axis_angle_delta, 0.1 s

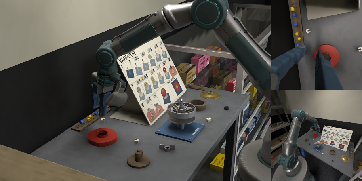R 630 284 93, 23 -1 -97, -97 6 -23, 34. Base. Camera -420 1112 719, 67 -64 -38, -70 -72 -1

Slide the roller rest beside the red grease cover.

position: 4.4 2.6 -2.3; rotation: 0.02 -0.34 0.94 13.3
base: 0.0 0.0 0.0
